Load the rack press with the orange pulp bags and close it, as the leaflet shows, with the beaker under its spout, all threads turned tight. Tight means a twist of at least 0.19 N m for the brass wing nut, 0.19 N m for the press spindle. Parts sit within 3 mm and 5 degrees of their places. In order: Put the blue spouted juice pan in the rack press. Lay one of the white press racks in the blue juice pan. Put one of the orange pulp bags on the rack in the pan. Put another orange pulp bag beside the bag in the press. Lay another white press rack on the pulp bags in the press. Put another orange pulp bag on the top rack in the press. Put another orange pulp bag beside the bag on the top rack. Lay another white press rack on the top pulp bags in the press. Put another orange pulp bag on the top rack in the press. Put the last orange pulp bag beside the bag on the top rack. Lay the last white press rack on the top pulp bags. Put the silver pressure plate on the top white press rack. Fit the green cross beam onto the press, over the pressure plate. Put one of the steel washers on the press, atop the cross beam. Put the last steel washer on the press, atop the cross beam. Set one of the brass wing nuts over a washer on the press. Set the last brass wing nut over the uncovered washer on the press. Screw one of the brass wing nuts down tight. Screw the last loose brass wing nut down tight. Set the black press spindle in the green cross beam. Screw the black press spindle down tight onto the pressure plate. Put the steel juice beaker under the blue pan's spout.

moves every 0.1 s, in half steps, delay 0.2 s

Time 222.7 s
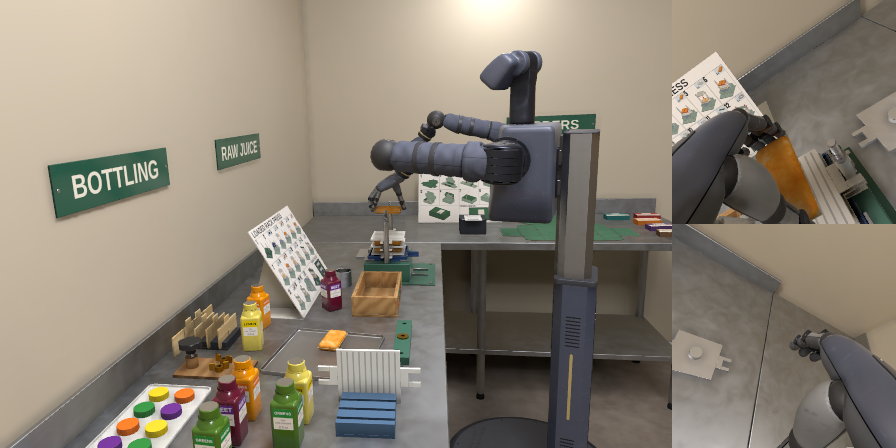C512 R569564794500600500410500544096t515476616i521618617m504619618r488619614l472615594e668534772 L538595722503599513598500481094t516510624i521400625m504401626r487401622l472406607e531544637

L499532498
L501510498
hold
hold
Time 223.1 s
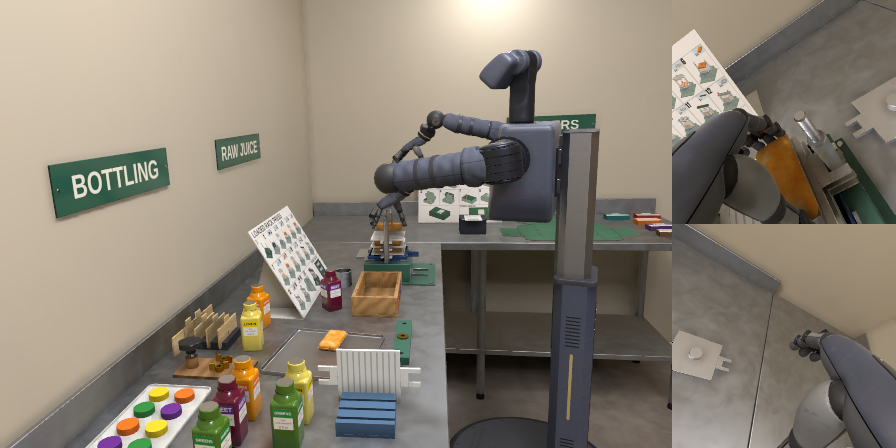C512 R568564793500600500410500544096t515476616i521618617m504619618r488619614l472615594e668533772 L538606723503599513598500482094t516510624i521400625m504401626r487401622l472406607e532552637

L499506498
L497510497
L497512497
L498512499t499492502i500504501m500503500e502518499
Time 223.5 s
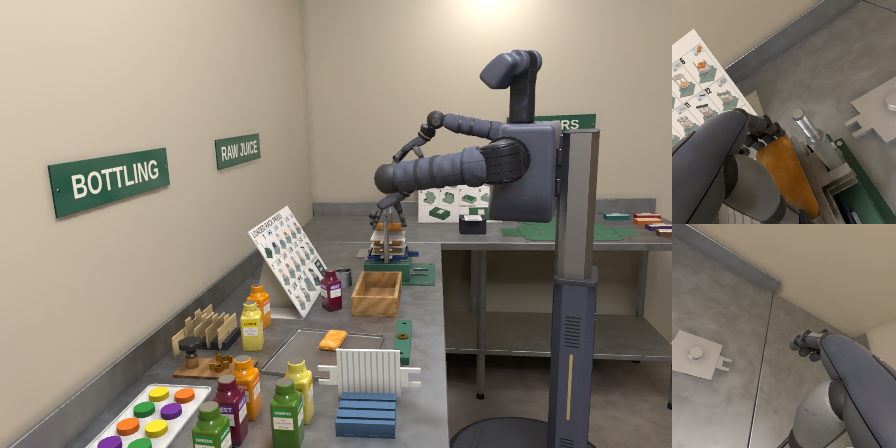C512 R568564794500600500410500544096t515476616i521618617m504619618r488619614l472615594e668533772 L538606723502599514598500482094t516510624i521400625m504401626r487401622l472406607e532553636

L500508500t500497500i500501500m500501500r500501500l500499500e502516499
Lt500501500i500499500m500499500r500499500e502508501
Lt500502499i500498500m500498500r500497500l500498499
Lt500503499i500497499m500496500r500497500l500497499
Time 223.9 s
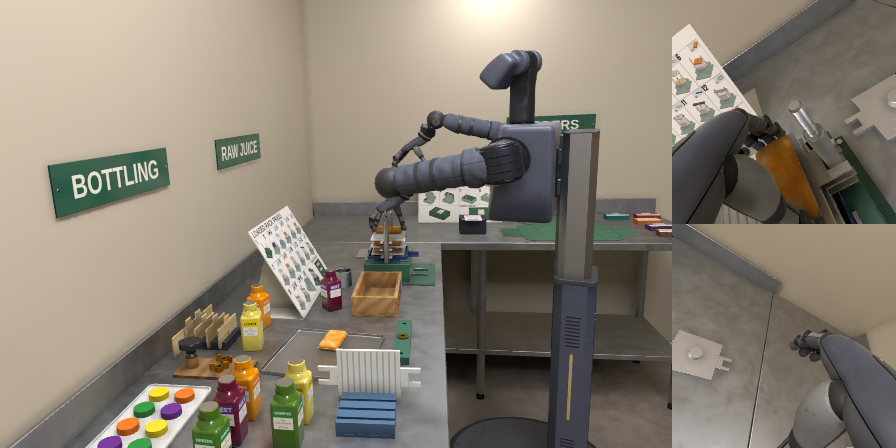C512 R569564793500600500410500544096t515476616i521618617m504619618r488619614l472615594e668533772 L538609723503599514598500482095t516510624i521400625m504401626r487401622l472406607e533556636

Lt500503499i500497499m500495500r500495500l500496498
Lt500504498i500494498m500493499r500493499l500490495
Lt500501500l501494497
Li500497499
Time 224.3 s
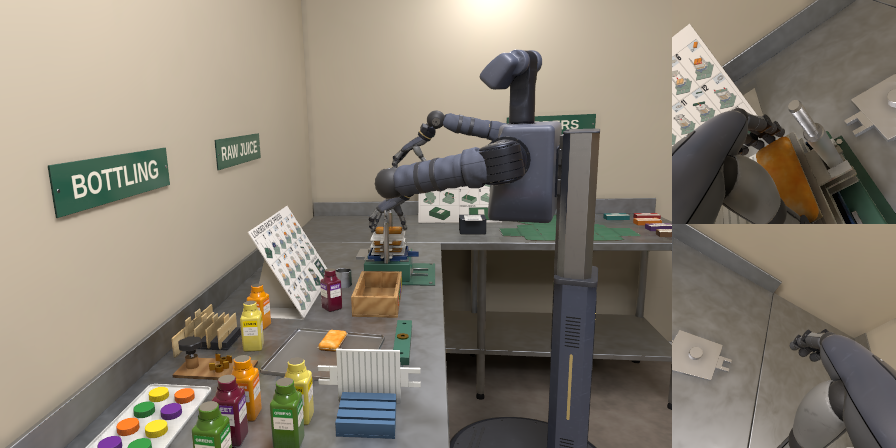C512 R568564793500600500410500544096t515476616i521618617m504619618r488619614l472615594e668533772 L538609723503599514598500482096t516513622i521397625m504397626r487397622l472403606e533556636

Lt499499500l499496497
hold
hold
L500486500t500502499i500498499m500498499r500497498l499495497
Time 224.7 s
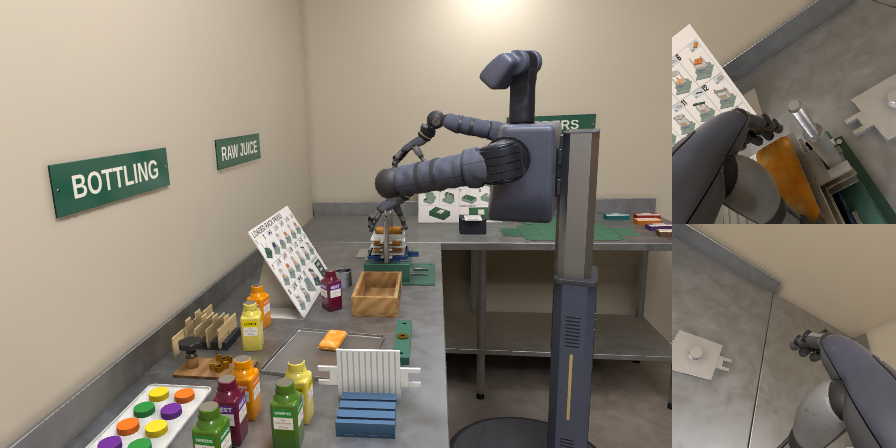C512 R568564793500600500410500544096t515476616i521618617m504619618r488619614l472615594e668533772 L538609723503599514598500482096t516515622i521392623m504392625r487392621l473397603e533556636

L501468498t500500501i499500500m500500499r500499500l499496498
L499442489500504500500i499500500
L497424476499510502500i500501500m500501500
L491426447498520501500r500501500e462454447
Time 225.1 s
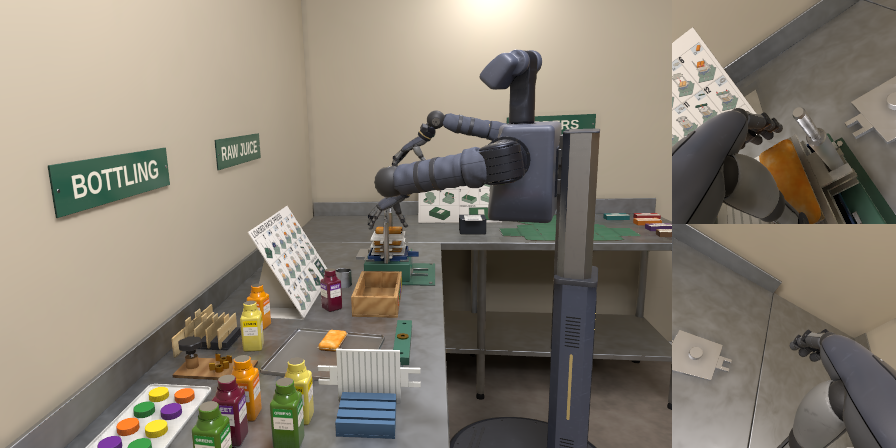C512 R568564793500600500410500544096t515476616i521618617m504619618r488619614l472615594e668533772 L538604723503599514598500481096t515515622i521391623m504391624r487390620l472393601e531553635

L485444418496530501500
L478458399496536501500
L476468394496538501500
L471476395496538501500
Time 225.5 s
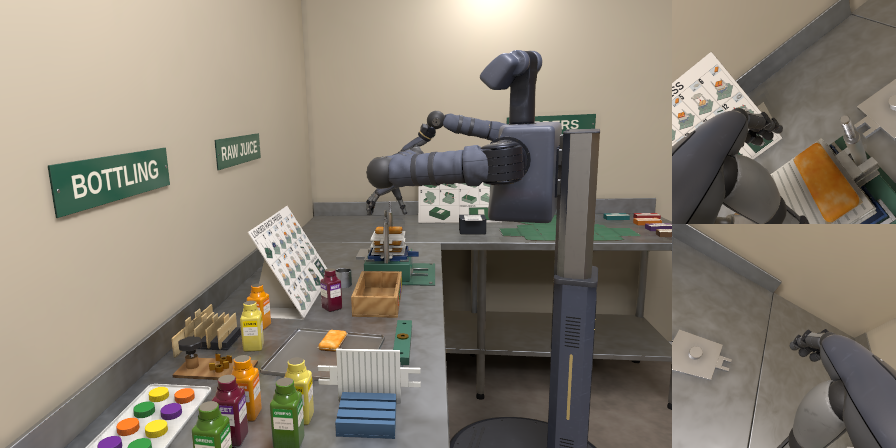C512 R569564794500600500410500544096t515476616i521618617m504619618r488619614l472615594e668533772 L536590710503599511594501465096t515515622i521392623m504392624r487391621l472393601e522545618

L469484396496536501500e479488364
L466490398496536501500e491484364
L463498397495536503500
L458504397495534503500
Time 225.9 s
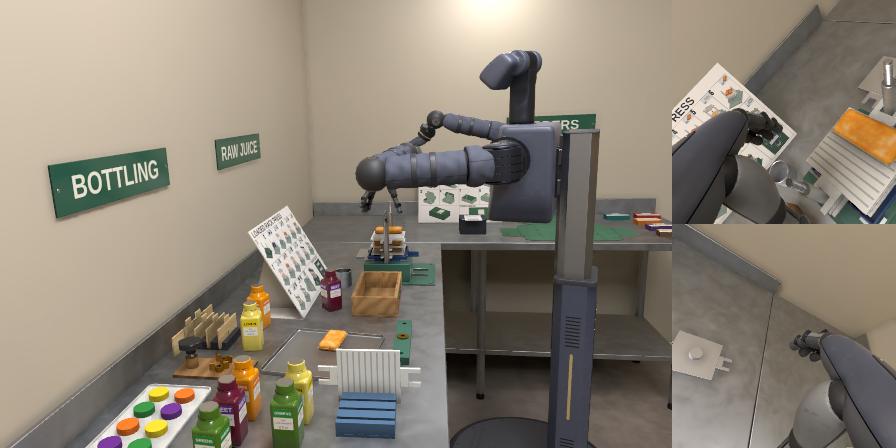C512 R568564793500600500410500544096t515476616i521618617m504619618r488619614l472615594e668533772 L529585687505600507580501441096t515515622i521392623m504392624r487391621l472393601e517543589

L453508400495534503500
L451516401497534503500
L450520403497536503500
L448520405497536503500e550496398
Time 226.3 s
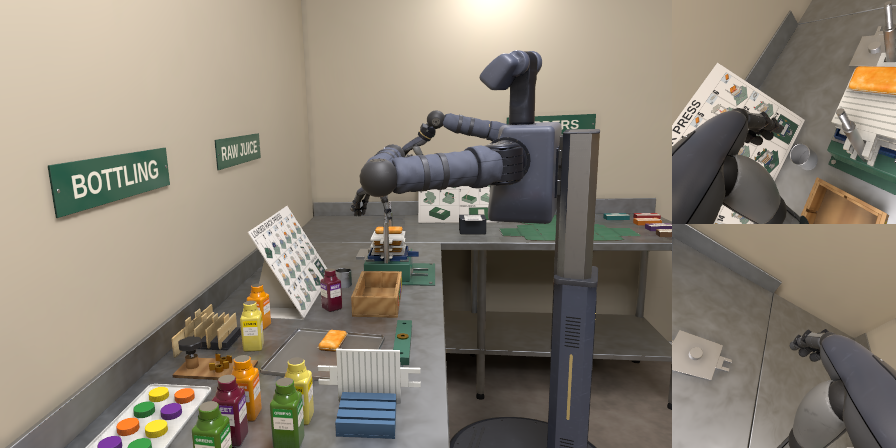C512 R568564793500600500410500544096t515476616i521618617m504619618r488619614l472615594e668534772 L521586668504600503565500424096t515515622i521392623m504392624r487391621l472393601e520543568

L448522405497536503500
L450522403499536504500
L453520402498536506500
L455518401498536506500
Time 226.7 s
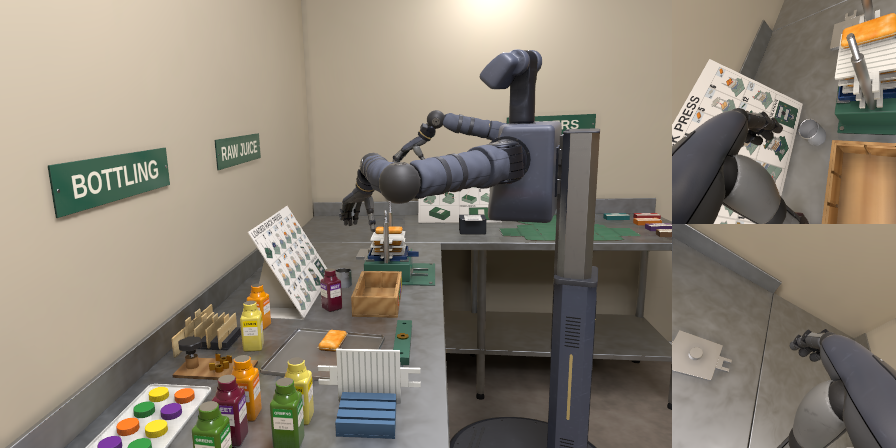C512 R568564793500600500410500544096t515476616i521618617m504619618r488619614l472615594e668533772 L509591644502600501540500408096t515515622i521392623m504392624r487391621l472393601e533544541

L460518398498536506500
L466520398499538504500
L471522397499538504500
L473526396498536506500
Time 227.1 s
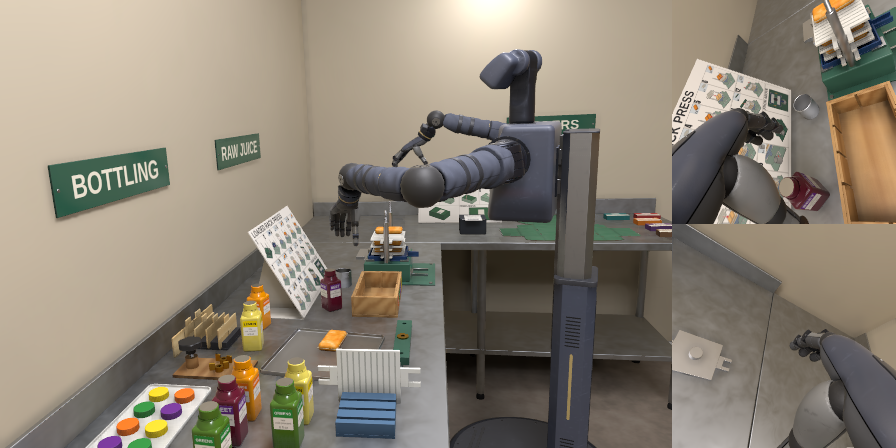C512 R568564793500600500410500544096t515476616i521618617m504619618r488619614l472615594e668533772 L500594626499600500518501402096t515515622i521392623m504392624r487391621l472393601e541544532

L477532397498536506500
L480538400499536504500
L482546402499534504500
L483556405501526504500
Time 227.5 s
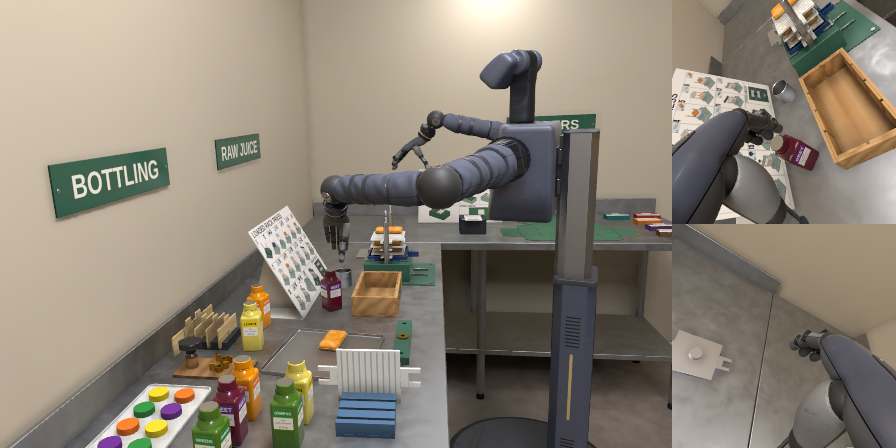C512 R568564793500600500410500544096t515476616i521618617m504619618r488619614l472615594e668533772 L494601600495600501488500401096t515515622i521392623m504392624r487391621l472393601e549544525

L486564410499518502500
L488572417499510502500
L490578424
L488584429e494512506
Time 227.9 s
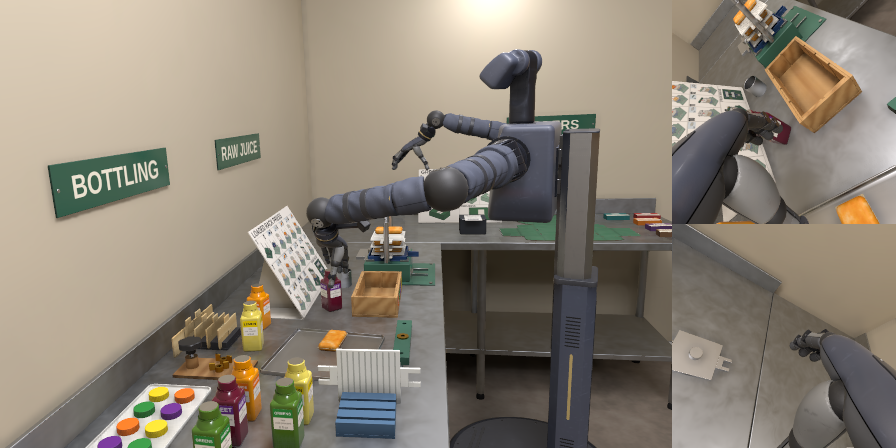C512 R568564793500600500410500544096t515476616i521618617m504619618r488619614l472615594e668533772 L491612583494600502472500404096t515515622i521392623m504392624r487391621l472393601e550545524

L490582438e483514514
L494550465e486512510
L500518487
hold
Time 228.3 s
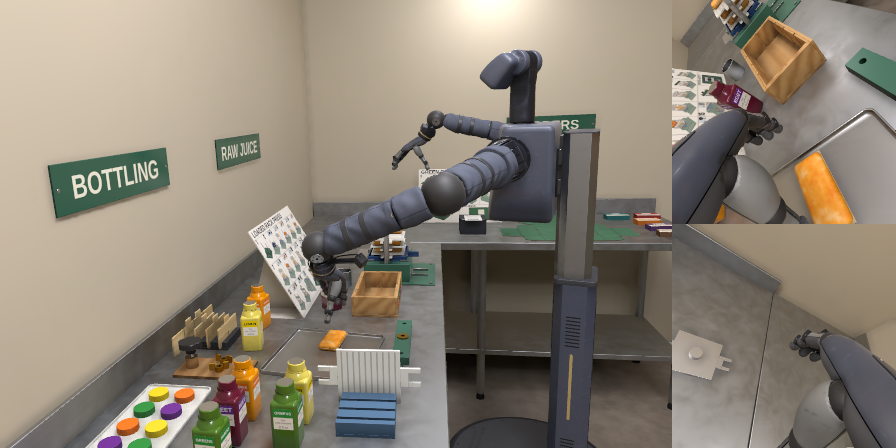C512 R569564793500600500410500544096t515476616i521618617m504619618r488619614l472615594e668533772 L488629568493600503470501404096t515515622i521392623m504392624r487391621l472393601e549548526

hold
hold
hold
L498520501
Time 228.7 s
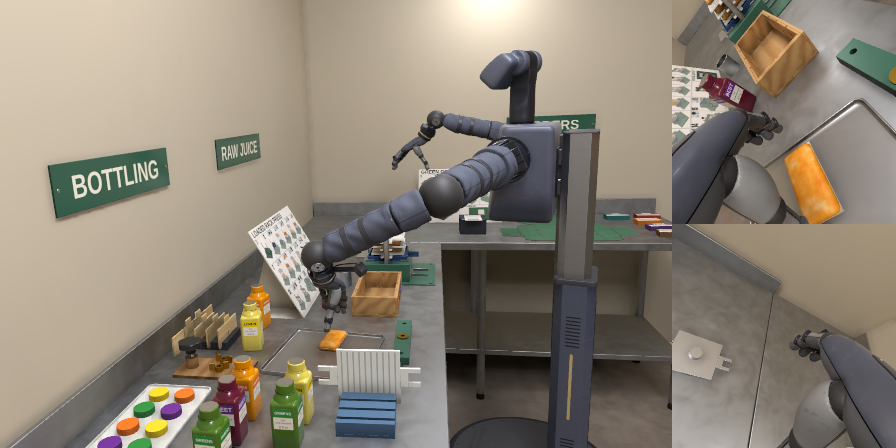C512 R569564793500600500410500544096t515476616i521618617m504619618r488619614l472615594e668533772 L488631566493600502470500405096t515515622i521392623m504392624r487391621l472393601e548549526

L499542502
L501550502
L500546500
L500536500
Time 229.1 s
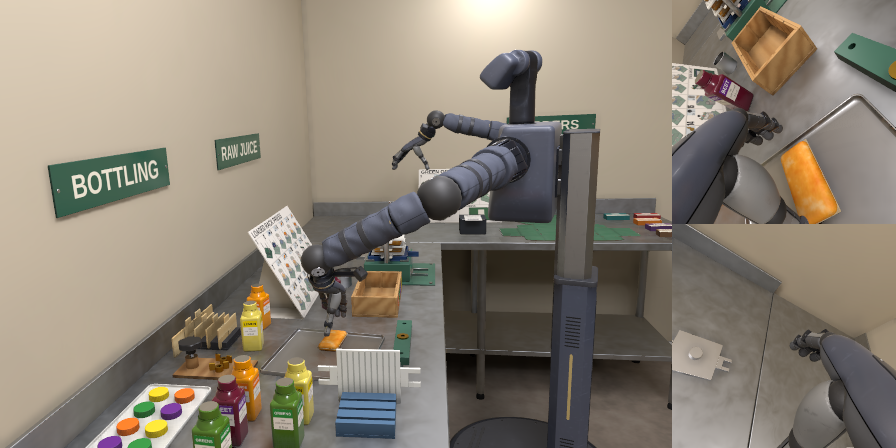C512 R568564793500600500410500544096t515476616i521618617m504619618r488619614l472615594e668533772 L488637566493600502470500404096t515515622i521392623m504392624r487391621l472393601e547551528

L502528501
L502516501
L500504500
hold
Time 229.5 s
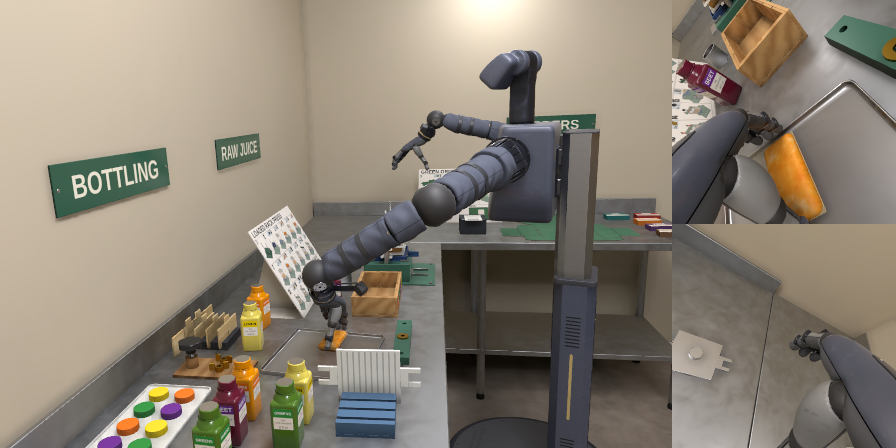C512 R568564793500600500410500544096t515476616i521618617m504619618r488619614l472615594e668533772 L488644566493600502470500405096t515515622i521392623m504392624r487391621l472393601e545554530

Lt500495502i500502502m500503502r500504501l500504503
Lt500494502i500503502m500504501r500505501l501505503
Li500504502m500505501
L500502500498500499500t500497501i500504502m500505501r500506500l500504502
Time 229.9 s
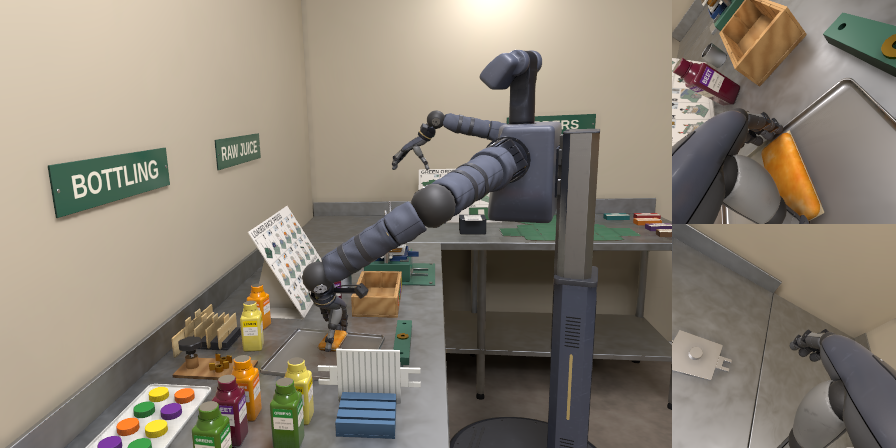C512 R568564793500600500410500544096t515476616i521618617m504619618r488619614l472615594e668533772 L488644566493600502470500405096t515513623i521393623m504392625r487393621l472395602e545554530

Lt500503499i500499500m500506500r500505500l500504502
Li500499500m500505500r500502500l500504502
Lm500505500r500499500l500505502
Lt500494502i500502501m500499500r500501500l500498499
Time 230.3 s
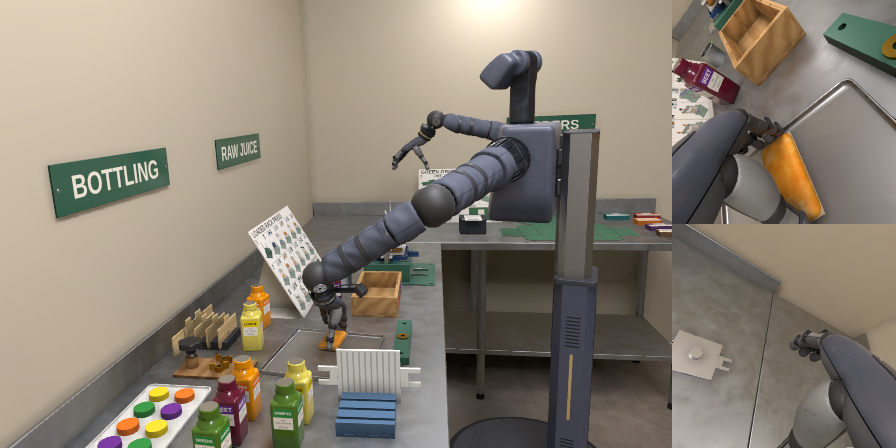C512 R569564793500600500410500544096t515476616i521618617m504619618r488619614l472615594e668533772 L488644566493600502470500405096t515513623i521394624m504399625r487399621l473403606e545554530

Lt500488503i500505501m500499500
Lt500484504i500506502m500501500
Lt500487503m500504500r500503501
Lt500487503i500507502m500507501r500504501l499500500
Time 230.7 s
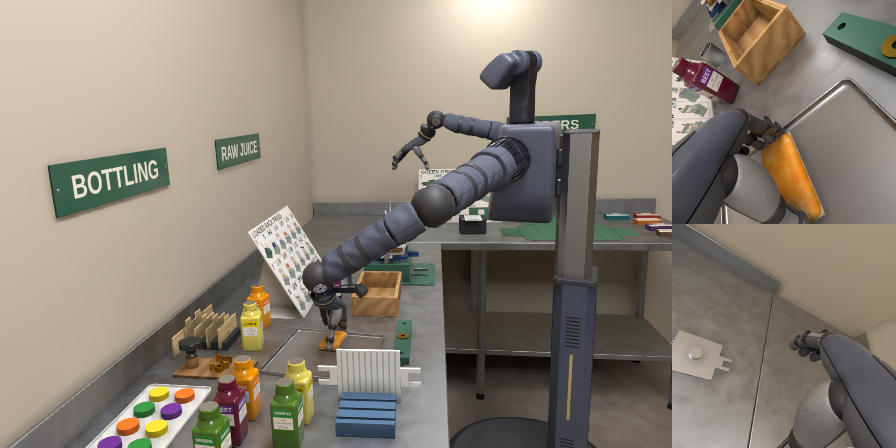C512 R568564793500600500410500544096t515476616i521618617m504619618r488619614l472615594e668533772 L488645566493600502470499405096t515509624i521397625m504398625r487398621l473404606e545554530

L500500500i500509502
Li500508502
Li500506501m500505500
Li500504501
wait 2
L500500500
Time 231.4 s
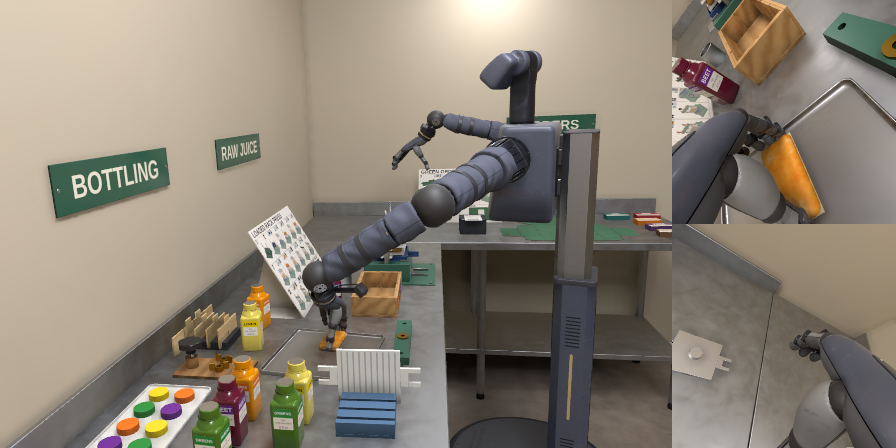C512 R568564793500600500410500544096t515476616i521618617m504619618r488619614l472615594e668533772 L488644566493600501470499405094t515509624i521399625m504400625r487400622l472405607e545554530

L500492500
L500478500
L501452504
L501424511
L504408528
L508406550
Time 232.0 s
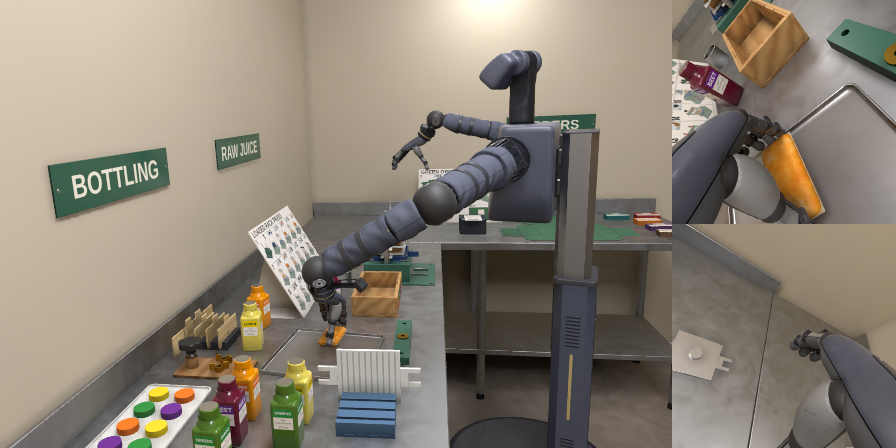C512 R568564793500600500410500544096t515476616i521618617m504619618r488619614l472615594e668533772 L488637567493600502470500405094t515508624i521399625m504400625r487400622l472405607e547550527

L511412568
L510420576
L513426581t498488502
L514428584
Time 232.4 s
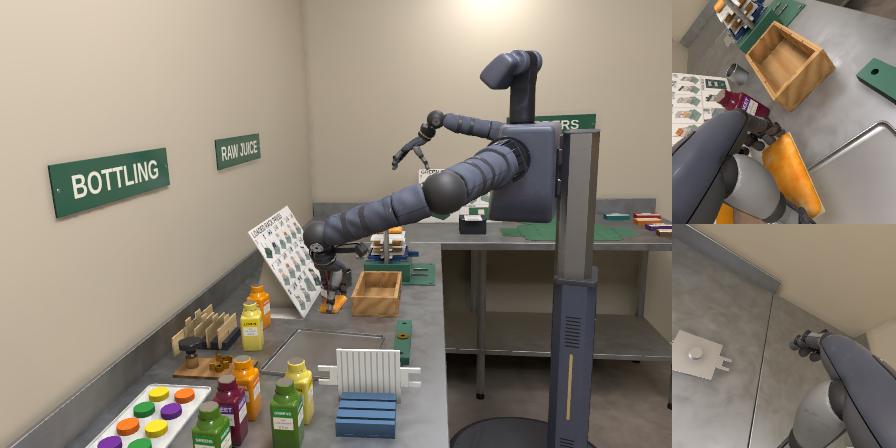C512 R569564793500600500410500544096t515476616i521618617m504619618r488619614l472615594e668533772 L490618578493600501470499405094t515508624i521399625m504400625r487400622l472405607e550546524

L516432586502496501500
L517436589502490501500e481490513
L518438591501480498500e481486513
L518440593501466498500
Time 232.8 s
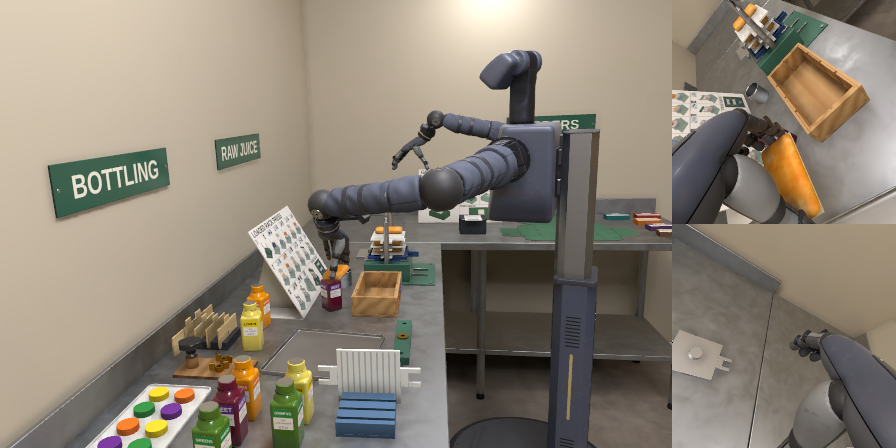C512 R568564793500600500410500544096t515476616i521618617m504619618r488619614l472615594e668533772 L493603596493600502472500404094t515508624i521399625m504400625r487400622l472405607e547544526

L521444596500458500500
L521444596502454501500
L523448597502452501500
L523450597502452501500
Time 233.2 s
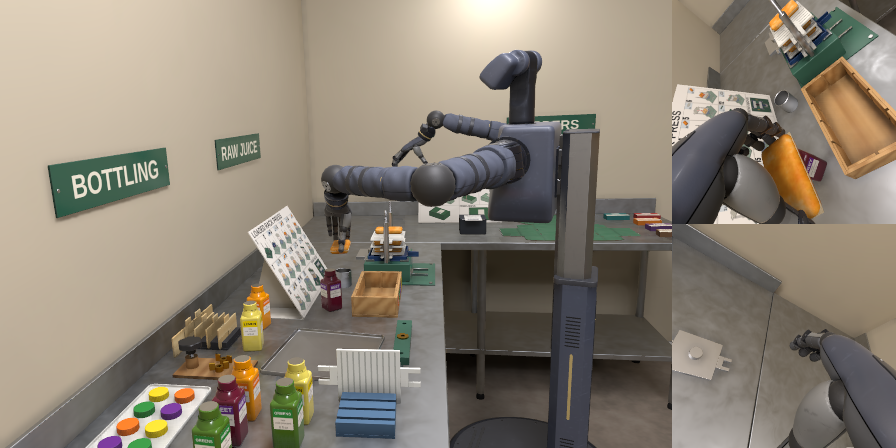C512 R568564793500600500410500544096t515476616i521618617m504619618r488619614l472615594e668533772 L497591617493600499497499400093t515508624i521399625m504400625r487400622l472405607e543542530

L524452599502452501500
L526456600501452498500
L528460601501452498500e441476582
L527462602500452500500e441468599
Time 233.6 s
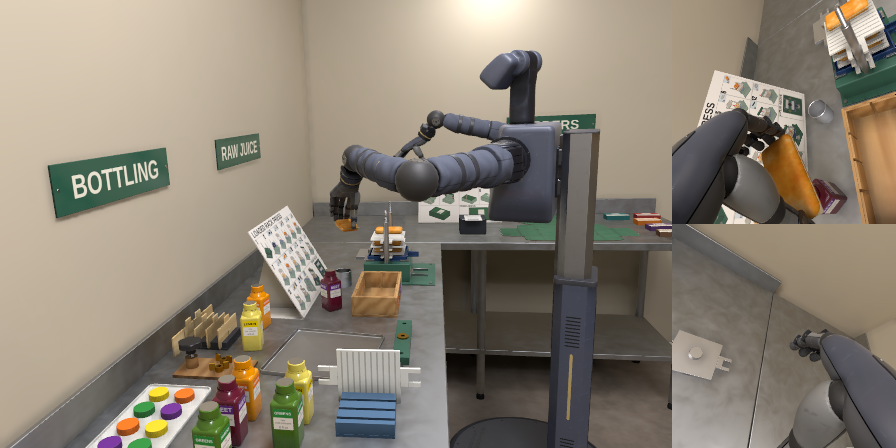C512 R568564793500600500410500544096t515476616i521618617m504619618r488619614l472615594e668533772 L502580638493600497532500405093t515508624i521399625m504400625r487400622l472405607e533540542

L529464603502452501500t500489503
L531470604502452501500
L532474602500452500500
L534478602500452500500
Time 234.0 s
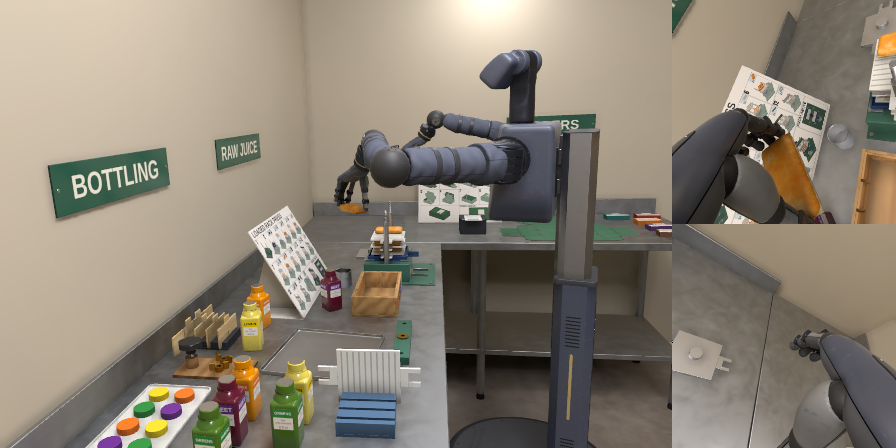C512 R568564793500600500410500544096t515476616i521618617m504619618r488619614l472615594e668533772 L508573659494600495562500422094t515509624i521399625m504400625r487400622l472405607e521533566

L537484603500452500500e489468651
L541490605500452500500e504470652
L544498603500454500500e518478648
L546508602502454501500e531490645
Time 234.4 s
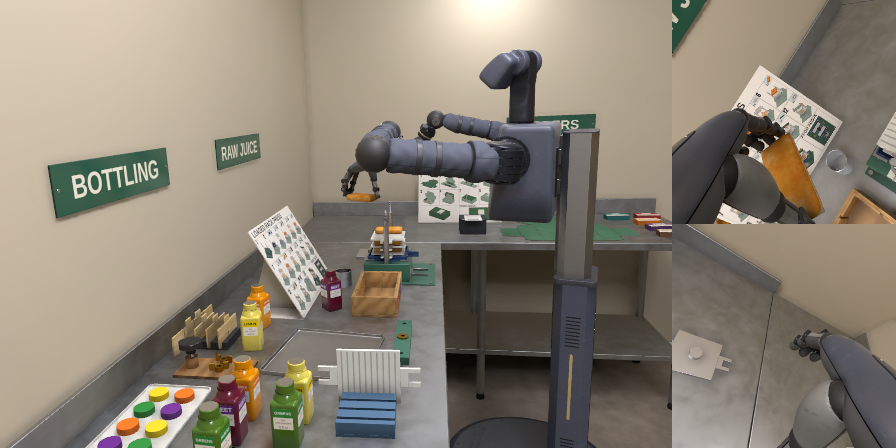C512 R568564793500600500410500544096t515476616i521618617m504619618r488619614l472615594e668533772 L516568681497600493586499449094t515508624i521399625m504400625r487400622l472405607e518527598

L549526594502460501500e539506633
L552544583500472500500e542518615
L550564561500486500500e534530581
L544582534
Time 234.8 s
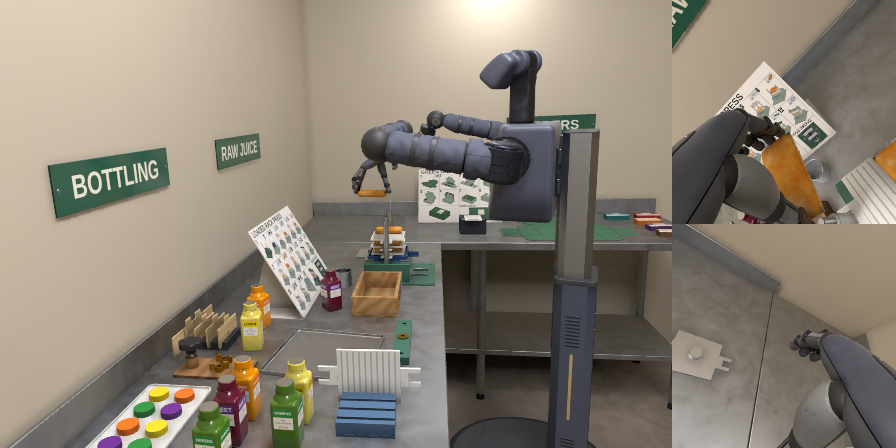C512 R569564794500600500410500544096t515476616i521618617m504619618r488619614l472615594e668533772 L526572703499600493598500478094t515508624i521399625m504400625r487400622l472405607e526528626

L533596508
L519602491502500501500t499489502i499505501
L510594488
L504576493e500534500
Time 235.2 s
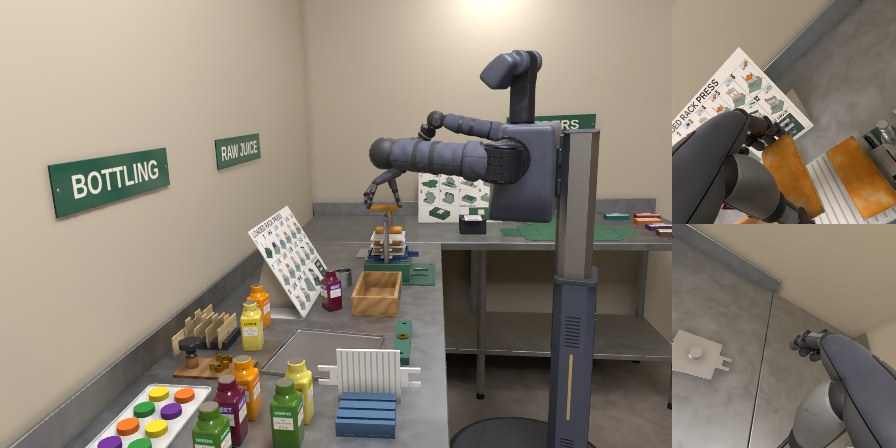C512 R569564794500600500410500544096t515476616i521618617m504619618r488619614l472615594e668533772 L534588709499600493598500482094t515508624i521399625m504400625r487400622l472405607e529535633

Re500498500 L501550498
L500522500
hold
hold
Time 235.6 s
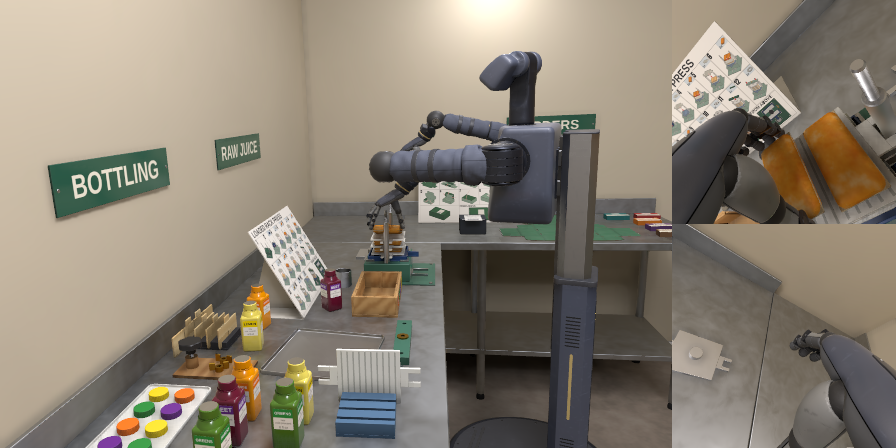C512 R568564794500600500410500544096t515476616i521618617m504619618r488619614l472615594e668533772 L535605708499600493598500482093t515508624i520399625m504400625r487400622l472405607e529543633

hold
hold
L502504499
L502510499
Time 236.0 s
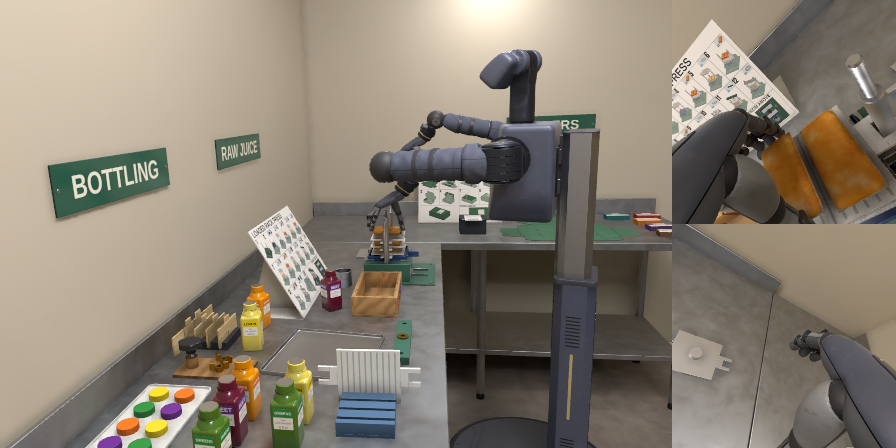C512 R568564793500600500410500544096t515476616i521618617m504619618r488619614l472615594e668533772 L535605708499600493598500482093t515508624i520399625m504400625r487400622l472405607e529544633

L502514499
L501512498t498492502i500503501
Lt499497500i500501500m500501500r500501500l500499500
L500502500t500501500i500499500m500499500r500499500
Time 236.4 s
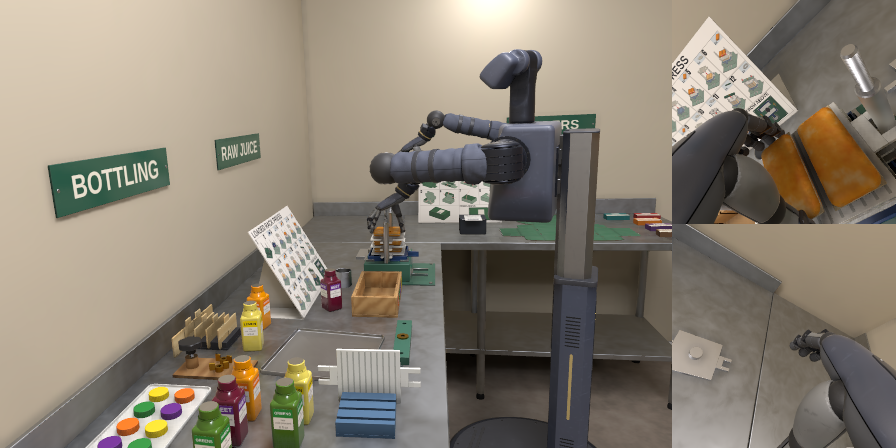C512 R568564793500600500410500544096t515476616i521618617m504619618r488619614l472615594e668533772 L535608708499600493598500482094t515509624i520399625m504400625r487400622l472405607e529545633

Lt501501500i500498500m500498500r500497500l500498499
Lt501502499i500497499m500496500r500497500l500497499
Lt500503499i500497499m500495500r500495500l500496498
Lt500505498i500494497m500493499r500493499l500493496
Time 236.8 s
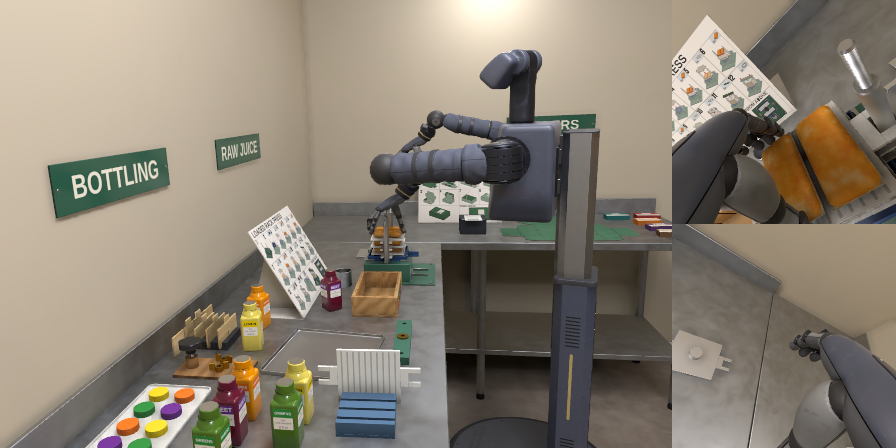C512 R568564793500600500410500544096t515476616i521618617m504619618r488619614l472615594e668533772 L535608708499600493598500482096t515511623i520397625m504398625r487398622l472403606e529545633

Lm500495499
Lt500501499i501496498
hold
hold
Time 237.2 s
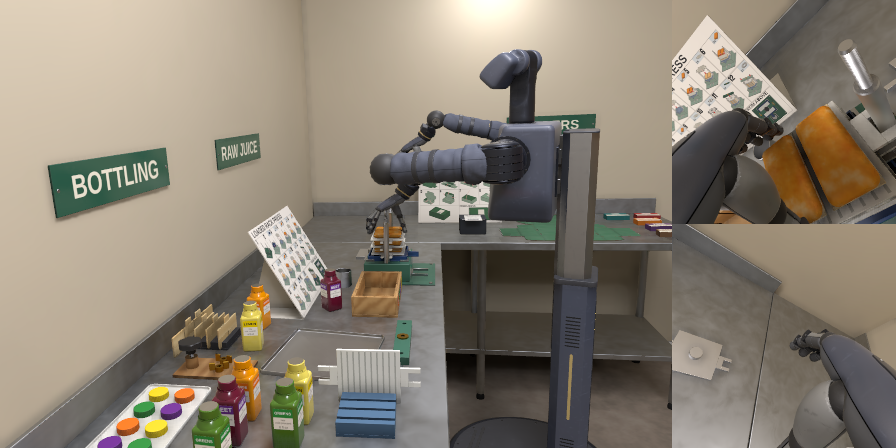C512 R568564793500600500410500544096t515476616i521618617m504619618r488619614l472615594e668533772 L535608708499600493598500482096t515515622i520395624m504392624r487391621l473400604e529545633

hold
L501490498t500502499i500495497m500499499r500498499l499493496
L501476498i500493497m500498499l499491494
L500454500l499493495
L500442500l500497498
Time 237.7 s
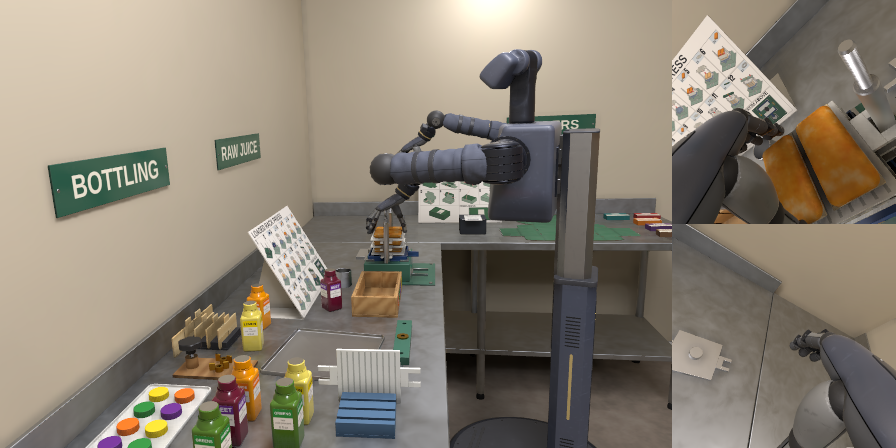C512 R568564793500600500410500544096t515476616i521618617m504619618r488619614l472615594e668533772 L536607708499600493598500482096t515515621i521395625m504391624r487390620l472396602e529544633

L500458500
hold
hold
hold
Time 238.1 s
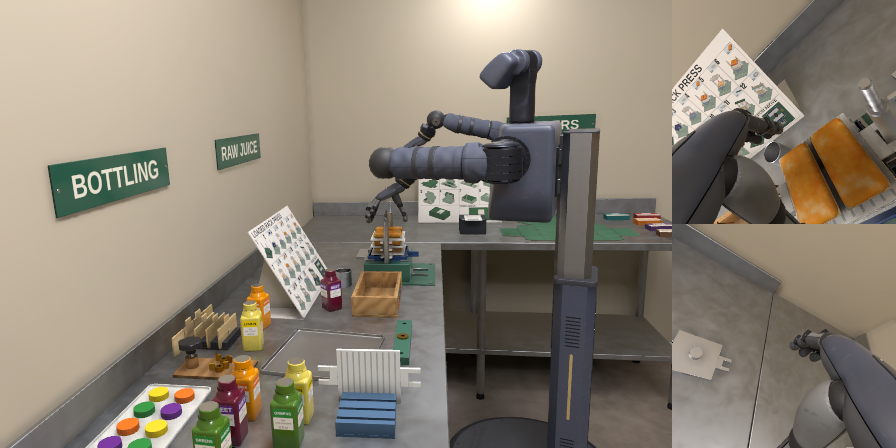C512 R569564793500600500410500544096t515476616i521618617m504619618r488619614l472615594e668533772 L536598708499600493598500482096t515516621i521393624m504390623r487389620l472392600e528540632

hold
Lt500499501i501497499m501501500r500509501l499500500
Lt500498502i502499500m501502501r501539498l501521508
Lt500496502i503501500m502503501r502566473l505554500
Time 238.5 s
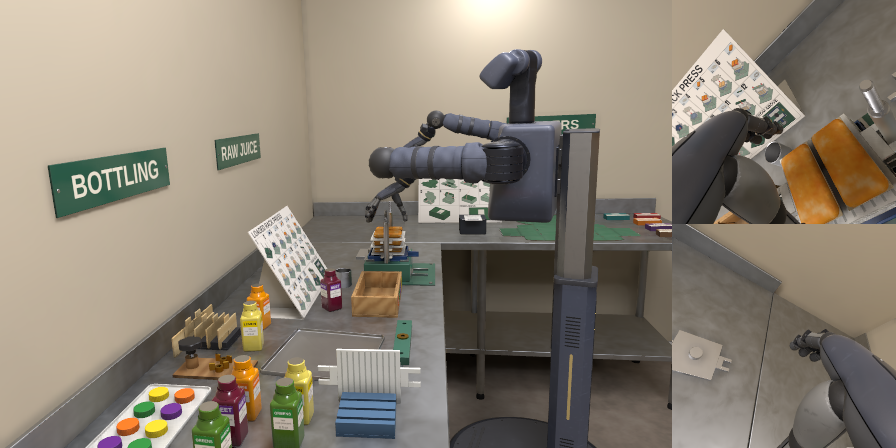C512 R568564793500600500410500544096t515476616i521618617m504619618r488619614l472615594e668533772 L536598708499600493598500482096t515516621i521393624m504390623r487389620l472392600e528540632

Li502502501m502503502r502557452l507567473
Lr502531450l505546453
Lr501507471l502518462
Ll500501482
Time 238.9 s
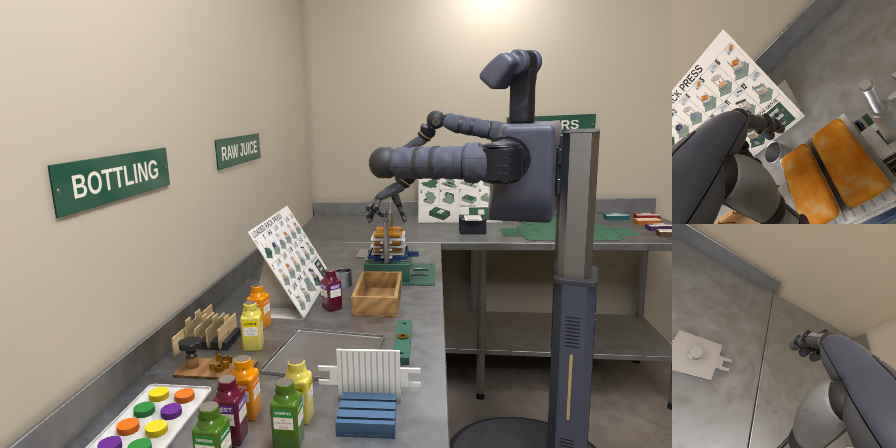C512 R568564793500600500410500544096t515476616i521618617m504619618r488619614l472615594e668533772 L536598708499600493598500482096t515513623i524393624m506393625r489457585l478455590e528540632

Ll500499495
L493498475t500490501i500508501m500509500r500500498l501499497
L479496433i500512501m500512500
L467494402t500484501i500513501m500512500
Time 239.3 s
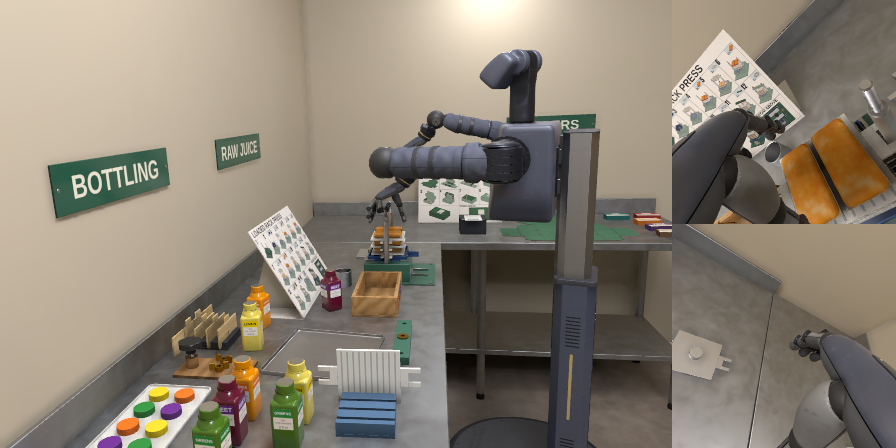C512 R569564793500600500410500544096t515476616i521618617m504619618r488619614l472615594e668533772 L536598707499600493598500482096t515512623i524394624m506393625r490460567l478461561e528540632

R499498496500500500500 L464494391t500486501i500512500m500512500e461490400
L470502380t500486500i500512500m500512500r500501500e468490392
L469494388t500487500i500511500m500512500e474492392
Re498496499 L469494394t500488500i500512500m500512500e483492390
